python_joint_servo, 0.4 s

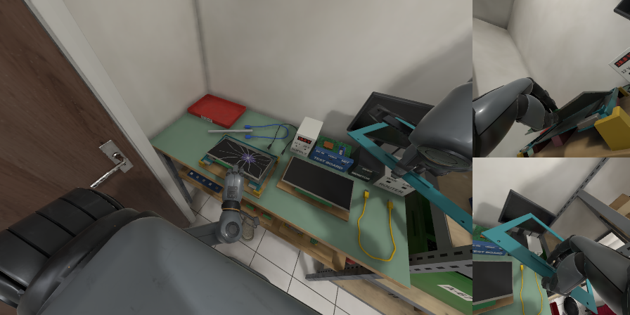R joints 113 84 -91 129 -108 97 -75, 462 -211 317, 13 -12 -98, 74 -65 17, 27, tips 17 26 123, 26 69 125, 6 70 124, -14 43 57. L joints -17 34 -46 108 -95 -73 113, 432 183 77, 82 33 -48, -43 -20 -88, 0, tips 16 -39 123, 24 -55 124, 6 -57 125, -13 -40 62. Torso joints 706. Base. Camera 117 34 605, 56 28 -78, 46 -89 0
right.servo_j([1.975, 1.470, -1.592, 2.255, -1.879, 1.701, -1.315])
right.gripper.move(0.027)
right.move_thumb(0.017, 0.026, 0.123)
right.move_index(0.026, 0.069, 0.125)
right.move_middle(0.006, 0.070, 0.124)
right.move_ring(-0.014, 0.043, 0.057)
left.servo_j([-0.298, 0.586, -0.809, 1.892, -1.654, -1.274, 1.973])
left.gripper.move(0.000)
left.move_thumb(0.016, -0.039, 0.123)
left.move_index(0.024, -0.055, 0.124)
left.move_middle(0.006, -0.057, 0.125)
left.move_ring(-0.013, -0.040, 0.062)
torso.move(0.706)
base.move(0.000, 0.000, 0.000)

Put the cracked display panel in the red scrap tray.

right.servo_j([1.976, 1.469, -1.592, 2.255, -1.881, 1.702, -1.314])
right.gripper.move(0.012)
right.move_thumb(0.018, 0.043, 0.119)
right.move_index(0.025, 0.059, 0.123)
right.move_middle(0.006, 0.060, 0.121)
right.move_ring(-0.013, 0.043, 0.057)
left.servo_j([-0.276, 0.611, -0.740, 2.035, -1.602, -1.233, 1.851])
left.move_thumb(0.019, -0.056, 0.116)
left.move_index(0.023, -0.046, 0.121)
left.move_middle(0.006, -0.047, 0.120)
left.move_ring(-0.013, -0.041, 0.061)
